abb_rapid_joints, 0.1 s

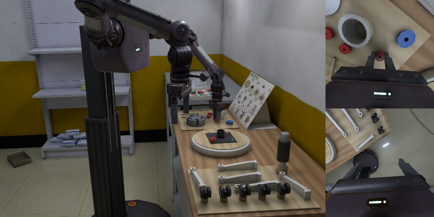R joints -43 126 31 112 -64 17 139, 443 -320 337, 0 0 -100, 0 -100 0, 110. L joints 60 66 -111 68 -40 5 -33, 379 515 31, 0 0 -100, 77 -64 0, 27. Torso joints 848. Base. Camera 798 -1302 693, -38 88 -30, 92 39 -3
T_ROB_R: MoveAbsJ [-43.2,126.4,31.5,111.9,-64.0,17.2,138.6], vmax, fine, tool0;
T_ROB_R: g_MoveTo 110.0;
T_ROB_L: MoveAbsJ [59.9,65.8,-111.2,67.8,-40.0,5.1,-32.8], vmax, fine, tool0;
T_ROB_L: g_MoveTo 27.1;
Set_torso [847.6];
Set_base [0.0,0.0,0.0];

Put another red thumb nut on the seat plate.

T_ROB_L: MoveAbsJ [63.6,69.7,-109.6,73.3,-44.9,3.0,-31.2], vmax, fine, tool0;
T_ROB_L: g_MoveTo 0.3;
Set_base [0.0,-0.2,0.0];
